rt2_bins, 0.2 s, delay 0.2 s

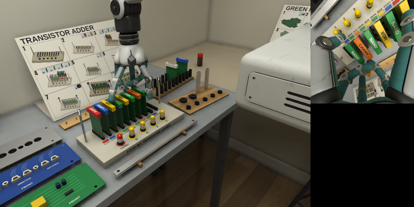R 576 84 104, -9 6 -99, 100 1 -9, 62, tips 0 -75 146, 111 -36 129, 12 17 146, -12 17 146, 16 5 117. Base. Camera 29 490 441, 64 -58 -50, -69 -72 -4

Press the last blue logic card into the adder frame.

0 128 128 139 128 128 128 156 128 128 128 128 128 128 128 128 128 128 128 128 128 128 128 128 128 128
